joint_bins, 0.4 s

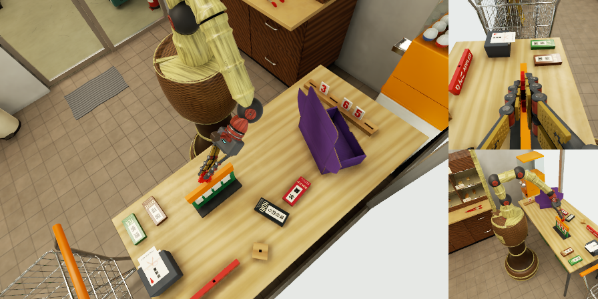R joints 33 -12 87 65 -70 55 -49, 348 -465 1052, -31 -72 -62, -92 39 0, 5. Torso joints 349. Base. Camera 669 -669 1870, -33 34 -88, 87 48 -14

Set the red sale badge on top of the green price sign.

128 131 129 126 126 127 130 0 128 128 128 128
